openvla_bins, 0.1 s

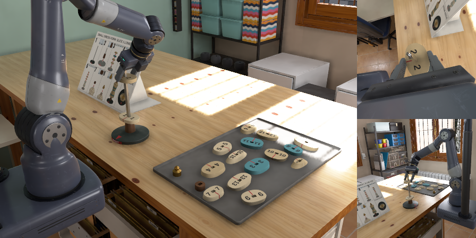R -180 -151 1291, -44 51 74, 70 -32 64, 58. Base. Camera 647, -3 -90 -43

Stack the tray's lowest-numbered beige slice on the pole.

129 144 136 128 128 128 122 128 128 128
